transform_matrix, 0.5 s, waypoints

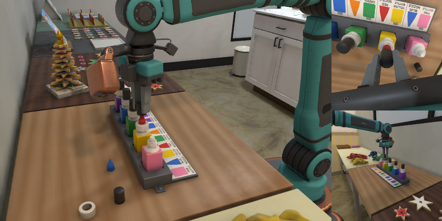R 696 187 153, -1 0 -100, -60 80 1, 23. Base. Camera 717 821 454, -11 -89 -44, -99 12 2
matrix: -0.799 -0.602 -0.006 0.696 -0.602 0.799 0.003 0.187 0.003 0.006 -1.000 0.153; gripper: 0.023
base: 0.000 0.000 0.000

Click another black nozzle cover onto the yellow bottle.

matrix: -0.793 -0.609 0.001 0.695 -0.609 0.793 0.001 0.188 -0.001 0.000 -1.000 0.117; gripper: 0.012
